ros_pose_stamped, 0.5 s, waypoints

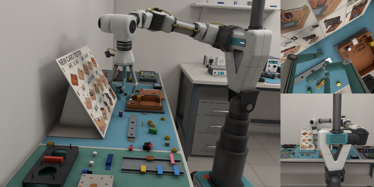R 606 50 83, -4 -11 -99, -95 -30 7, 38, tips 0 -18 200, -36 -21 140, -15 8 200. Base. Camera 739 961 398, -21 -93 -31, -98 20 6
pose: {position: {x: 0.6063, y: 0.0497, z: 0.0832}, orientation: {x: 0.805, y: -0.590, z: 0.017, w: 0.057}}
gripper: {position: 0.0382}
thumb: {thumb_x: 0.0000, thumb_y: -0.0180, thumb_z: 0.1996}
index: {index_x: -0.0357, index_y: -0.0207, index_z: 0.1402}
middle: {middle_x: -0.0150, middle_y: 0.0084, middle_z: 0.2000}
base: {forward: 0.0000, left: 0.0000, turn_left: 0.000}

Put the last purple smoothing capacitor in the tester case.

pose: {position: {x: 0.6167, y: 0.0660, z: 0.0694}, orientation: {x: 0.686, y: -0.724, z: 0.017, w: 0.068}}
gripper: {position: 0.0381}
thumb: {thumb_x: 0.0000, thumb_y: -0.0185, thumb_z: 0.1996}
index: {index_x: -0.0356, index_y: -0.0206, index_z: 0.1401}
middle: {middle_x: -0.0148, middle_y: 0.0081, middle_z: 0.2000}
base: {forward: 0.0000, left: 0.0001, turn_left: 0.000}
